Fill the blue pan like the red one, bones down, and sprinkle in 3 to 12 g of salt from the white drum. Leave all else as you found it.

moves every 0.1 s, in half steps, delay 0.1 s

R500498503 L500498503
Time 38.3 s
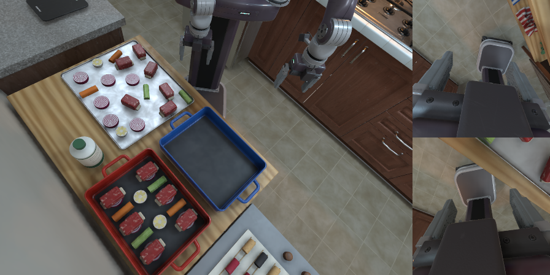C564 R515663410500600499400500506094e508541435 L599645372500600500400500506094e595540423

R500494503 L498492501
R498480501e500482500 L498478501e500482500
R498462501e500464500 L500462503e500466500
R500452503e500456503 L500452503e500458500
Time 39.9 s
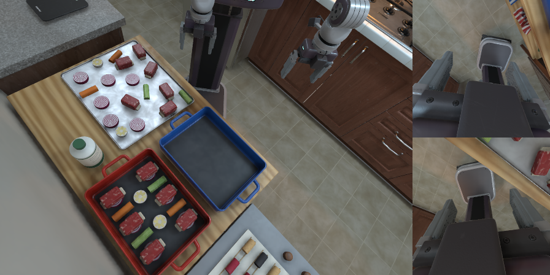C564 R514649409500600499400500507094e508527434 L598631371500600499400500507094e595527422

B525522461
B532528451
B538533442
B542536436
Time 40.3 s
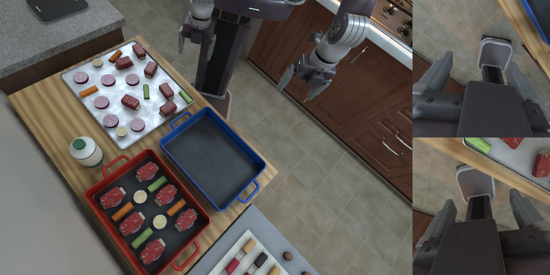C564 R513649401500600499402500520094e510527428 L591631352500600500402500520094e595527406

B546538430
B549541425
B550541424
B551542423
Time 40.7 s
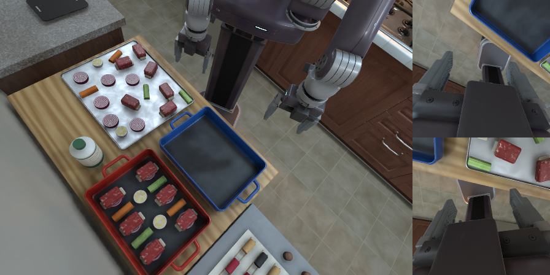C564 R510649388500600499409500541094e512527415 L575631323500600500409500541094e591527376

B549541425
B547540427
B543536434
B539533440
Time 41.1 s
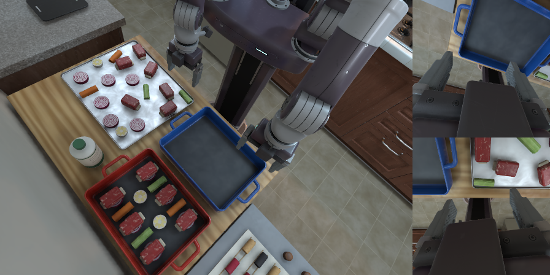C564 R502649375500600500421500561094e511527401 L551631296500600500421500561094e578527345

B533528450
B527524459
B520518469
B512511480
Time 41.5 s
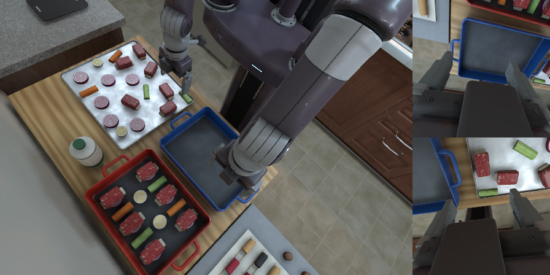C564 R496650367500600500430500572094e508527392 L533631283500600500430500572094e566526325

B505505491
hold
hold
hold
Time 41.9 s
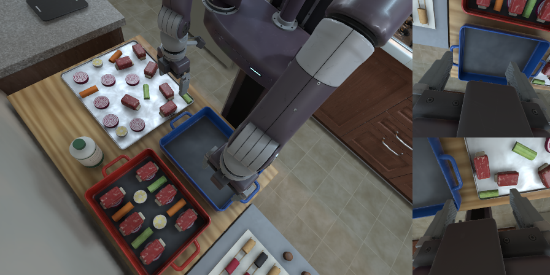C564 R495649367500600499432500573094e508527390 L530631282500600500432500573094e563526321

hold
hold
hold
hold
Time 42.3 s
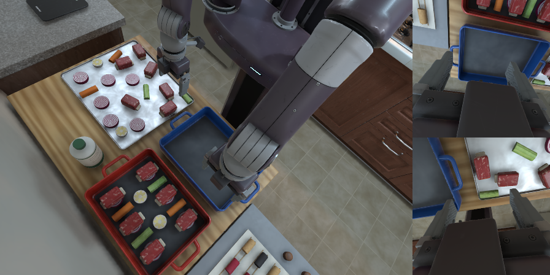C564 R495649367500600500432500573094e507527389 L530631281500600500432500573094e562527321

hold
R497494512 L498498514
R490490523 L493500523498500501500
R482480542500498500500 L484502542494502509500
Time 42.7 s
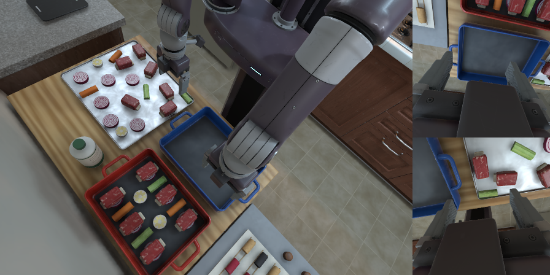C564 R494649368500600500432500573094e507527390 L529631283500600500432500573094e562526321

R476472561 L477502563491504514500
R470466576500496500500 L472500579489504518500
R466464584 L468500587487504520500
R464462585501496502500 L469502581487504520500
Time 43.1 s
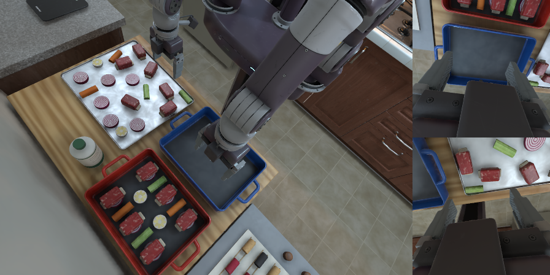C564 R488643382500600499430501572094e506522400 L523632297489599492434498575094e563522330

R464462585503494500500 L473502571491504517500
R464462585503494500500 L483502551496502511500
R465464582503496500500 L490500530
R467466575503496500500 L497500515500500503500
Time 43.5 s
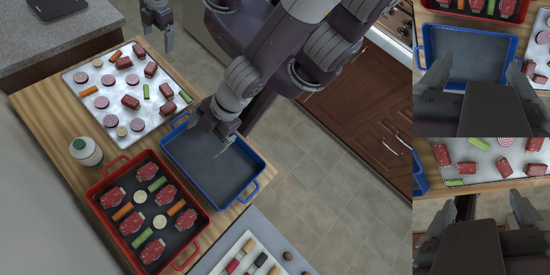C564 R479635400500600499428501569094e507516415 L518633310479597486436497577094e563520339

R471470567
R480478550
R489486531
R495492514
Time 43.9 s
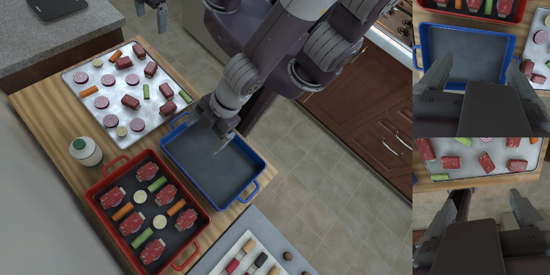C564 R473629413500600499427501568094e509514423 L517633311478596486436497577094e563519340

hold
hold
hold
hold
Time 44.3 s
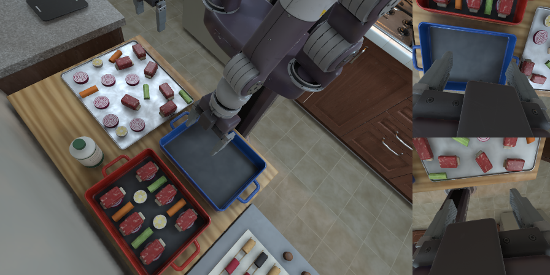C564 R473629413500600500427500568094e509513424 L517633311478597486436496577094e563519340

hold
R504498502 L504496502
hold
L503498500
hold
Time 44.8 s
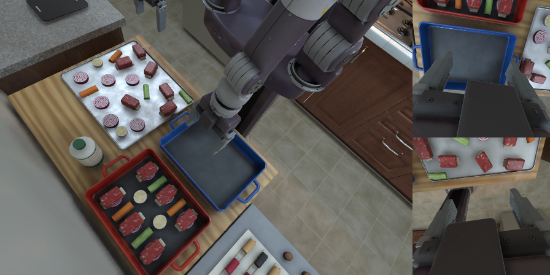C564 R473629414500600500427500568094e509513424 L518633311478596486436497577094e563519340

hold
R501508494500498500460 L513500498
R499522486500494500460 L530500493
R495538476500486500467 L556502485500500497500
R493550468498476501500 L577504479502500496500
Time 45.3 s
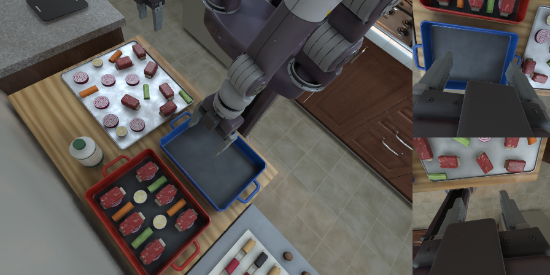C564 R473631412500600500425500567054e507514423 L520633310478596486436496577094e564519339

R495552466498468501500 L592506475505498494500
R495552466498464501500 L602506472506498491500
R492552466498464501500 L604506471506498491500
R492554466498464501500 L607508472506496491500
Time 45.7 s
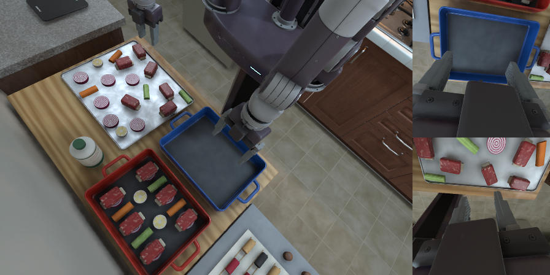C564 R471643405500600500413500549044e496521415 L539634305482598489435497576094e573517337

R493554468498466501500 L605508473506498491500
R493554468498466501500 L605508473504498489500
R493554470498464501500 L606508474504496489500
R493554470498464501500 L606508474504498489500
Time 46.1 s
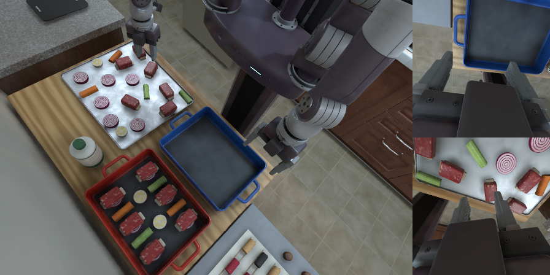C564 R469655397500600500403500524044e486532407 L562635299487599493434497575094e583517333

R493554470500464500500 L605508473504498489500
R493556470498464501500 L607508472504498489500
R493560470498468501500 L607506472504498489500
R493558475498474501500 L603506474504498489500
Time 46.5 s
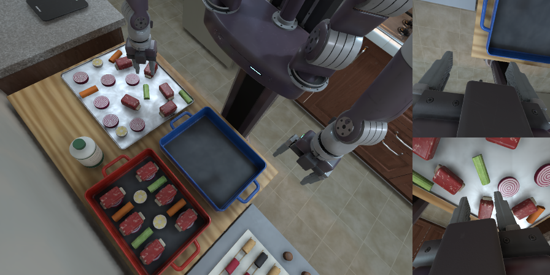C564 R467668390501600500400501496044e480543399 L584637293493600497433498574094e592519328

R497546482498484501500 L597506476504498489500
R500530493498494501500 L587504479
R500516500 L566502485501498494500
L541500491
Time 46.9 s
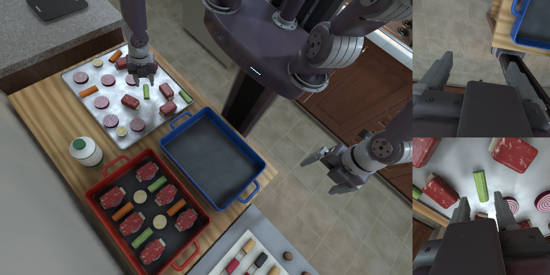C564 R466679386500600500401500483044e476553394 L605639288498600500432499573094e601521323

L519500495
R498498501
hold
hold
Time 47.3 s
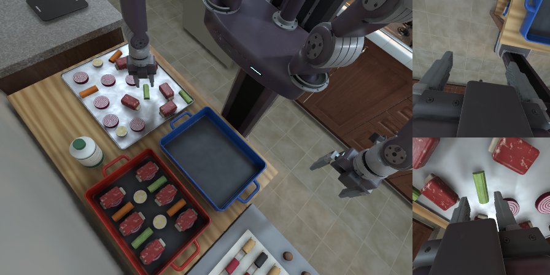C564 R466679386500600499401500483044e476554394 L610639286500600500431500573094e603522321

hold
hold
L501498504
hold
hold
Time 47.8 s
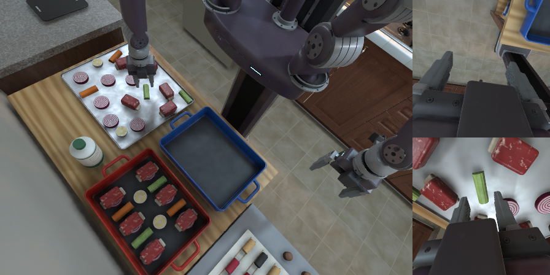C564 R466679386500600499401500483044e476554394 L610639286500600500431500573094e603522321

hold
R502510503
R502524503501500502500
R501538502
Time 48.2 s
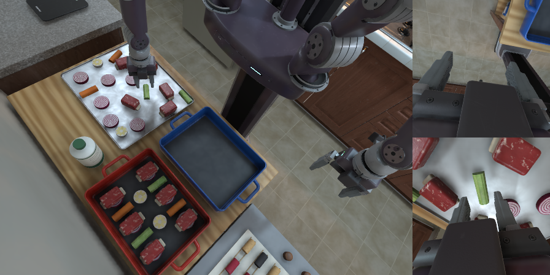C564 R466681386500600500401500484044e476555394 L610639287500600500431500573094e603522321

R501548502
R501540502500500500500e495540496 Le502500499
R501522502e501524502
R502508503e503510500
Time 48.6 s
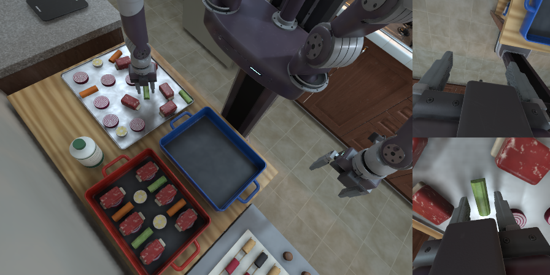C564 R466690386500600500401500483044e473563391 L610639286500600500431500573094e603522321

hold
hold
R500498503500500500475
hold
